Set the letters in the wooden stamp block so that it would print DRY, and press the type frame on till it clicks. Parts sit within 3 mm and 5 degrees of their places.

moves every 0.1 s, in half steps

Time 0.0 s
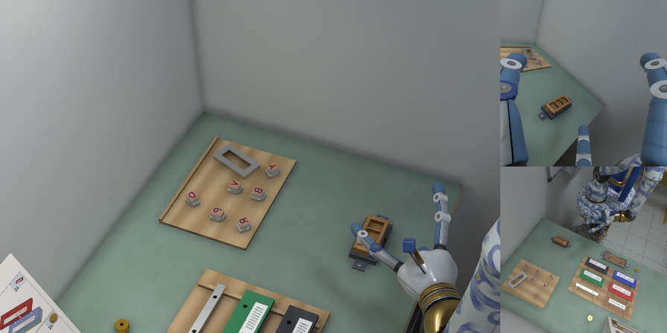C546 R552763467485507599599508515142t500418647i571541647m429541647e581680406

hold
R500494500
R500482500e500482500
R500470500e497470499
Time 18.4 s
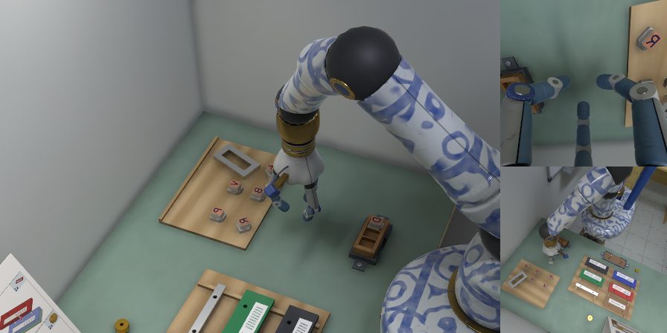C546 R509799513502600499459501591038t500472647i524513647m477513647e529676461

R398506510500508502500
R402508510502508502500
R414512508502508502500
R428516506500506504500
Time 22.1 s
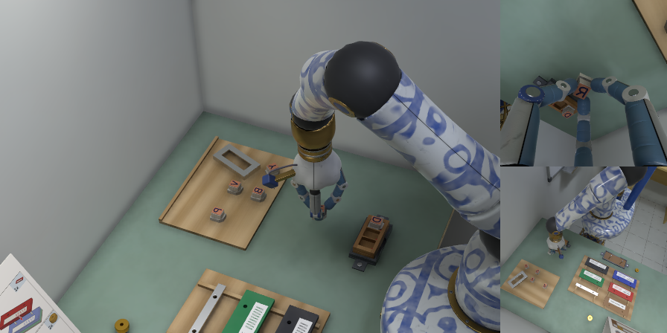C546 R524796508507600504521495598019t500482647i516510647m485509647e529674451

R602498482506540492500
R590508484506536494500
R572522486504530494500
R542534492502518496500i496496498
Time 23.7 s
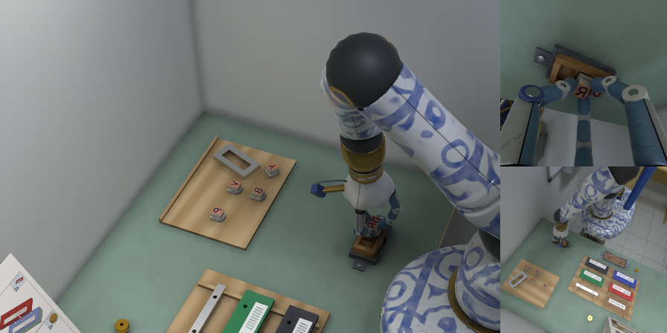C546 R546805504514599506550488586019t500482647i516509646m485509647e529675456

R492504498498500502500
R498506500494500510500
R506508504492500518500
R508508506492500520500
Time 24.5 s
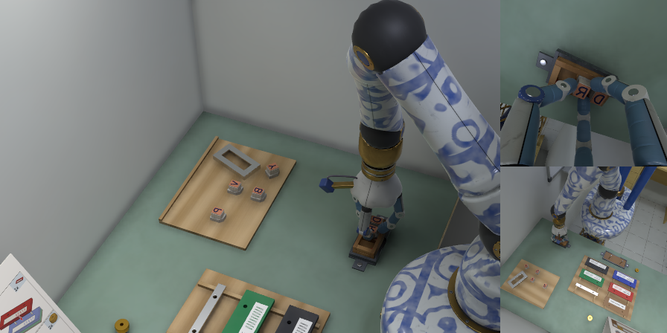C546 R546807504500600499551501586019t500482647i517509646m485509647e538672469

Rt500502499i498499499m501499499
Rt500499500i500499500m500499500
Ri501500500m499501500
Rt500499500i501501500m498501500
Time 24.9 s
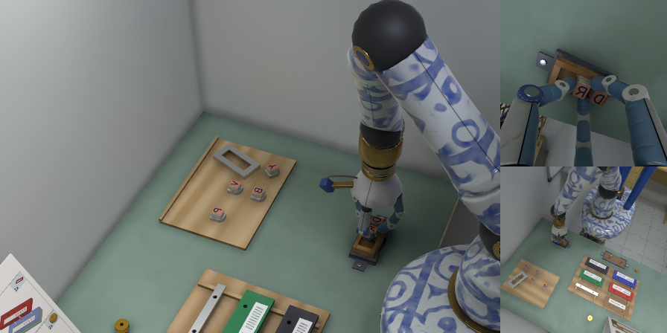C546 R546807504500600499551501586022t500481647i518509647m484509647e538672469

Rt500498500i502502500m498502500
Rt500497500i503502500m497502500
Rt500492500i507505500m493504500
Ri505504500
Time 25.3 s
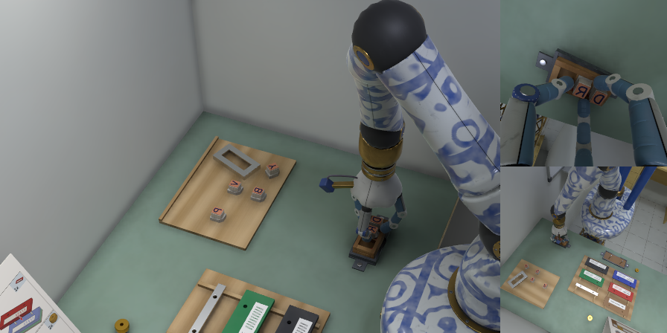C546 R546807504500600499551501586033t500475647i522512647m480512647e538672469

hold
Ri501501500
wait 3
R500498500
R500486502
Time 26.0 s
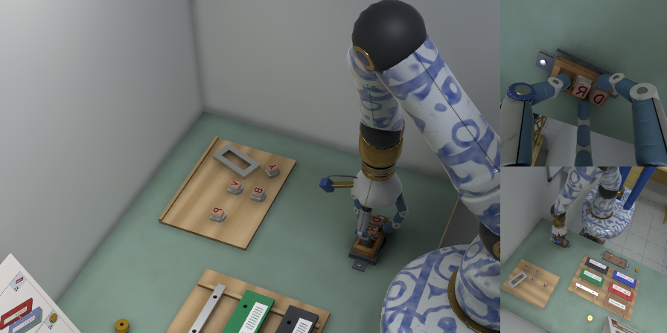C546 R546807505500600499551501586039t500472647i524514647m476514647e538672469

R498466504500496500500
R482458518500488500500
R458466544500476500500
R440480564500468500500e470522500
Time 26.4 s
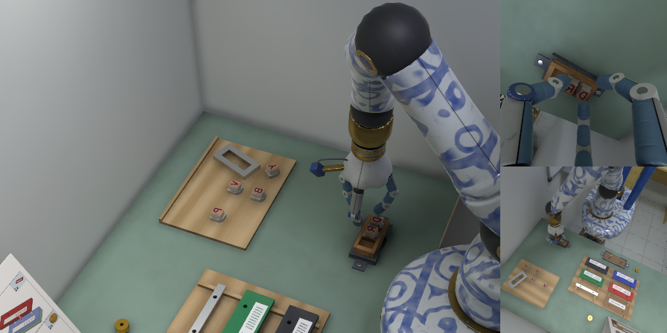C546 R540799511500600499540501592039t500472647i524514647m476514647e539670464

R430492572500464500500
R428498576502460500500
R428502576502458502500
R426504576502458502500
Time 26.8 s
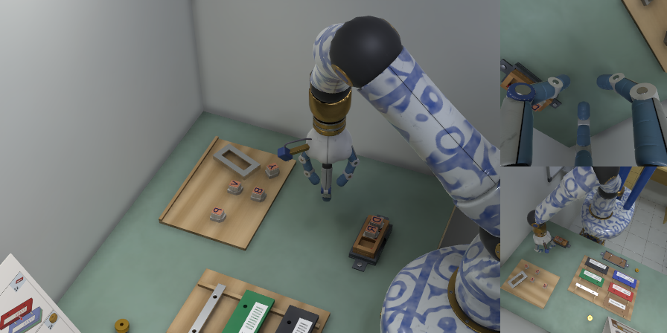C546 R524799528501600499511501599039t500472647i524514647m476514647e531678469

R426504576502458502500
R426504576502458504500
R426506576500458504500
R432510570502460502500
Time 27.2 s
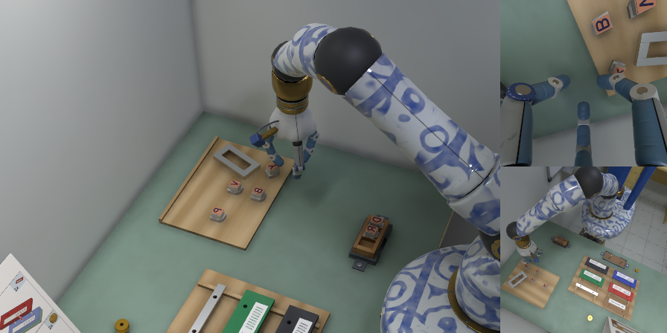C546 R508800544501600499479501598039t500472647i524514647m476514647e527689479

R440516562502462502500
R456522546502468504500
R476530528502478504500
R488528512502488504500e494524512
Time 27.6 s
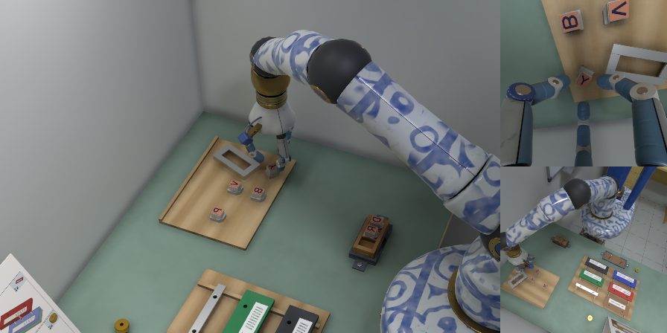C546 R501805553501600499460501591039t500472647i524514647m476514647e525700487

R496516502
R500506500500498502500
hold
R500500500500500500500
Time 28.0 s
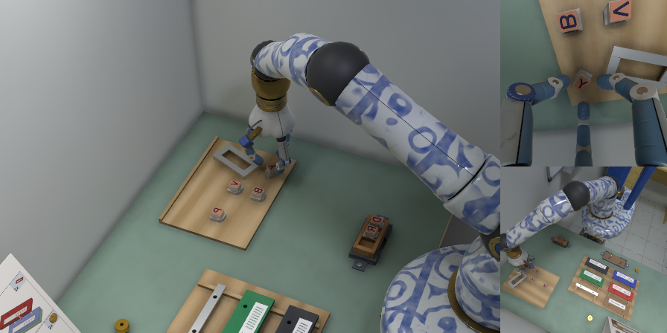C546 R500807553500600499458500591039t500472647i524514647m476514647e524702488

hold
hold
R500506498t500507499i495497500m505497500
R498512494t500512499i490494500m510494500
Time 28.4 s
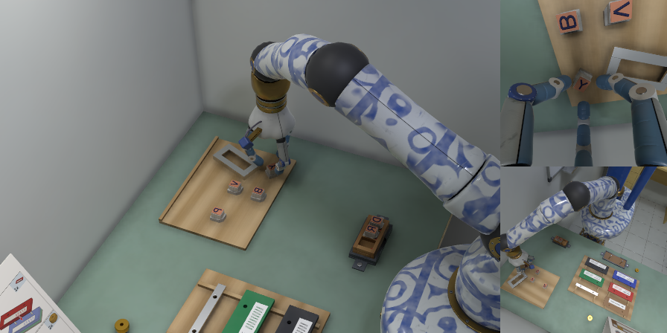C546 R500807552500600500458500591033t500476647i522513647m479513647e524702487

R498514496t500504499i496498499m504498499
R500512498t500501500i499499500m501499500
Rt500503500i496498500m503498500
R500502500t500503499i496498499m504498499
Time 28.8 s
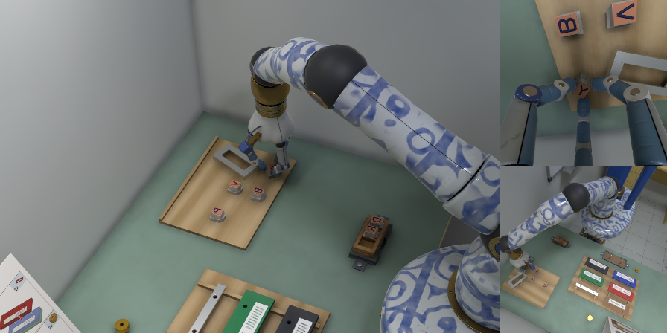C546 R500809552500600500458500591022t500481646i517510647m483510647e524703488

Rt500501500i498499500m501499500
Rt500501500i498499499m502499499
Rt500504499i496497498m504498498
hold
hold
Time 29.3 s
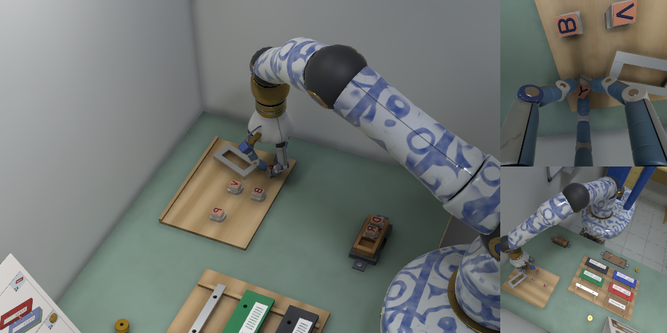C546 R500810552500600500458500591020t500482646i516509646m484509646e524703488

R500478500
R504456496500502500500i496498498
R516442480502510498500
R530442462502520496500
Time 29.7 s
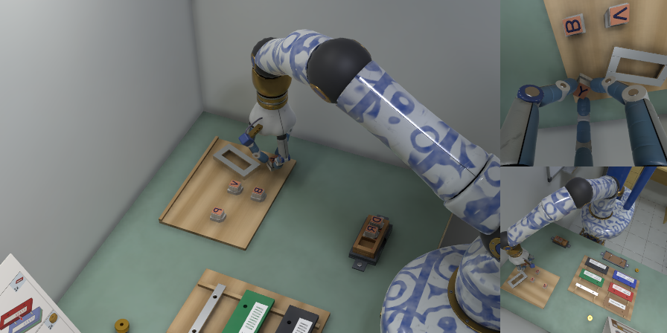C546 R501802550500600500461500592020t500482646i516509646m484509646e525697484

R546458442502528494500
R558480428502534494500
R562492422502536494500
R564496420502538494500e504458438
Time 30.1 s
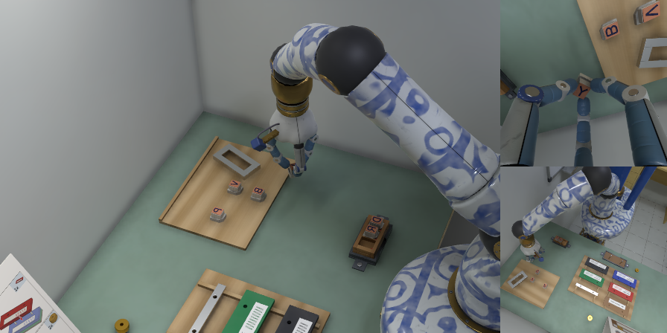C546 R513796536503600502484498599020t500482646i516509646m484509646e527683472

R564496420502540492500
R564496420504542492500
R564498420504542492500
R564498420504540494500
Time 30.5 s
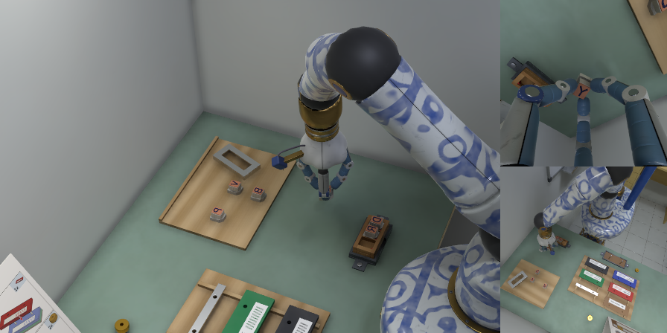C546 R526795519507600504514495599020t500482646i516509646m484509646e530675459

R564498422504538494500
R562500424504536494500
R554510434504532494500
R540522450504526496500
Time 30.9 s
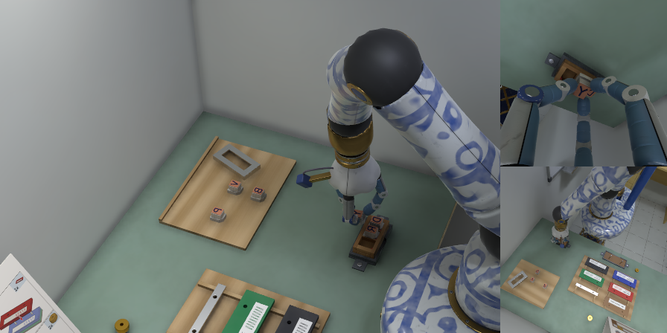C546 R539796503511599505539491592020t500482646i516509646m484509646e534669450

R522532472502516496500
R510534488
R502524498
R500510500
